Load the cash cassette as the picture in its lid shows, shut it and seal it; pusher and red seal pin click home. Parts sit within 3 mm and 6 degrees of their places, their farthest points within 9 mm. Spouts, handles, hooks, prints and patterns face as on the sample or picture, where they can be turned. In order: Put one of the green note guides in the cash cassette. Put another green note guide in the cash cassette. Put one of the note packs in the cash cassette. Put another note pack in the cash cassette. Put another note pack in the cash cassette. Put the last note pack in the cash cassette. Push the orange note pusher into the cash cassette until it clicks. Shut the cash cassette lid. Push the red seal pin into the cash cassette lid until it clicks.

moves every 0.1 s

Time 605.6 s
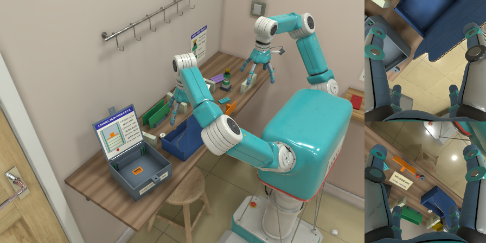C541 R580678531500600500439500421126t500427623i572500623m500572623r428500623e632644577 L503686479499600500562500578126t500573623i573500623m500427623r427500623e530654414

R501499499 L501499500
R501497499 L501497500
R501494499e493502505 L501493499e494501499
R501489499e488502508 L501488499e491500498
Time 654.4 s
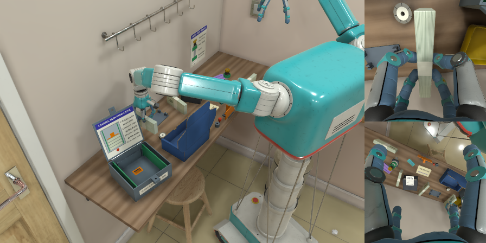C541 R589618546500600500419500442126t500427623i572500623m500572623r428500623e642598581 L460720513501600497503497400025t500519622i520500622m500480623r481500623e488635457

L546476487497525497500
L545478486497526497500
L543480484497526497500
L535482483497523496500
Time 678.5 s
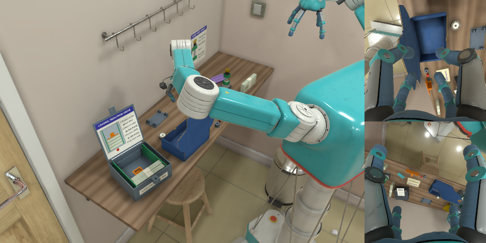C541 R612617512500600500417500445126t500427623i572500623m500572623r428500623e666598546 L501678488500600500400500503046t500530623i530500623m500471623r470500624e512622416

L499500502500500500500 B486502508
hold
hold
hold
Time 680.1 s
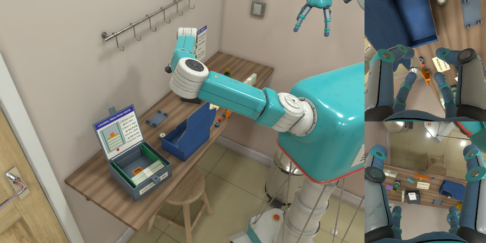C541 R621617522500600500408500461126t500427623i572500623m500572623r428500623e680598545 L507678519500600500402500522046t500530623i530500623m500471623r470500624e504622446

B521492432
B521490437
B521488445
B520485452
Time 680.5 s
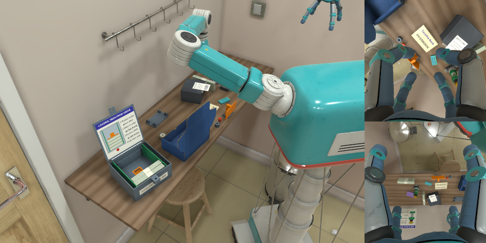C541 R633618535500600500401500486126t500427623i572500623m500572623r428500623e696598542 L522678560500600500411500546046t500530623i530500623m500471623r470500624e502622490

B519483459
B517481467
L500499499 B513480476
B510478487
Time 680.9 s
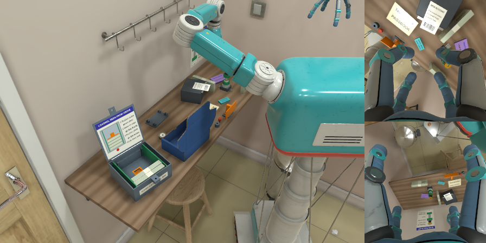C541 R643618543500600500400500503126t500427623i572500623m500572623r428500623e706598539 L538679587500600500420500560046t500530623i530500623m500471623r470500624e506622521

B506477499
L499498497 B502475511
hold
hold
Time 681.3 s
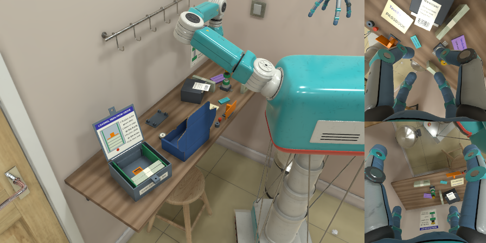C541 R643618545500600500400500503126t500427623i572500623m500572623r428500623e707598541 L538678589500600500420500561046t500530623i530500623m500471623r470500624e506622523

hold
hold
hold
hold
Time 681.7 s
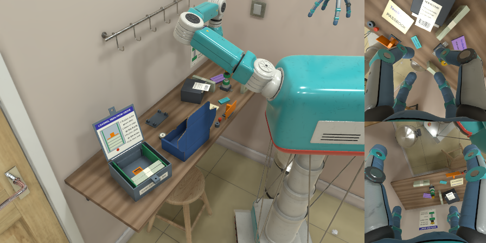C541 R643618545500600500400500503126t500427623i572500623m500572623r428500623e707598541 L538678589500600500420500560046t500530623i530500623m500471623r470500624e506622523

hold
hold
L500499500
L501499499 B500500500
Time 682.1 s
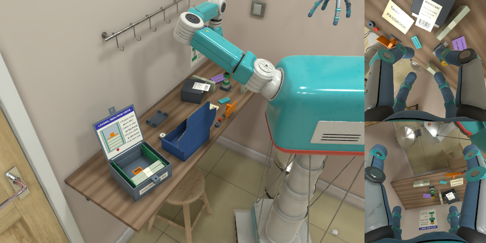C541 R643618545500600500400500503126t500427623i572500623m500572623r428500623e707598541 L538678589500600500420500560046t500530623i530500623m500471623r470500624e506622523

L505502493
L511507488500501500500
L519513480499504500500
R501498497 L526519475499508501500
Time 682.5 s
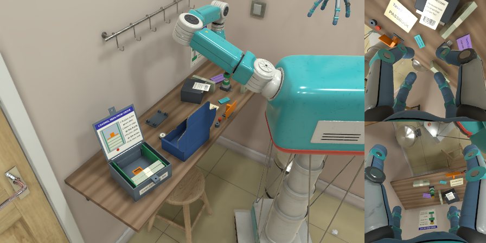C541 R643618545500600500400500502126t500427623i572500623m500572623r428500623e706598542 L542682583500600499422500562046t500530623i530500623m500471623r470500624e505622522

L530523481498510501500
L531525491497510501500
L529524503498510501500
L523520511498510501500
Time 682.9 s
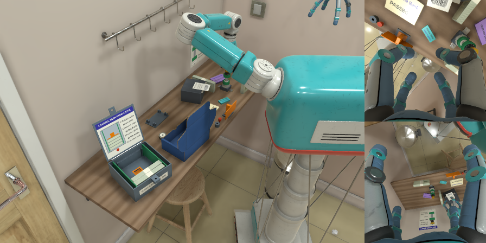C541 R644618545500600500400500503126t500427623i572500623m500572623r428500623e707598541 L556693580498600496432501573046t500530623i530500623m500471623r470500624e508624529

L511515519498510501500
R499499498 L499511527498510500500
L485507535497512500500e514507518
L474505540497515501500
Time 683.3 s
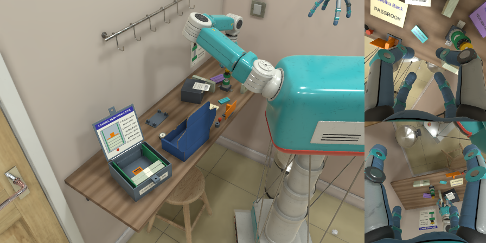C541 R643618545500600500400500503126t500427623i572500623m500572623r428500623e707599541 L556699591496600492445504584046t500530623i530500623m500470623r470500624e515628539

L469509539497516501500
L469517535496515501500
L472528529496514501500
L478538522497514500500
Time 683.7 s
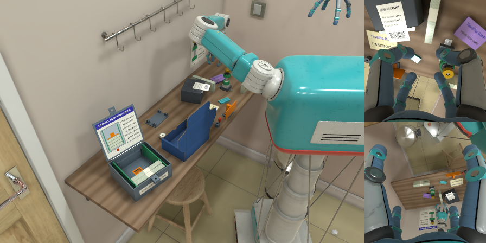C541 R643618545500600500400500503126t500427623i572500623m500572623r428500623e707599541 L543707607492599487465509593046t500530623i530500623m500470623r470500624e522636547

L485543514498513500500
L491543508498510500500
L496534503499506500500
L499523501
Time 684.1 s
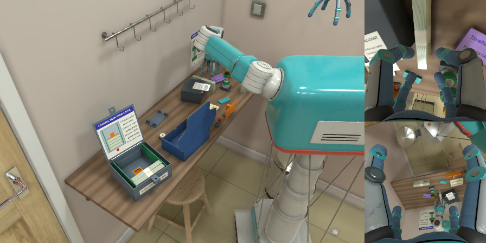C541 R643618545500600500400500503126t500427623i572500623m500572623r428500623e707599541 L538726611491598485480513597046t500530623i530500623m500470623r470500624e527649553

L499511500
hold
hold
hold
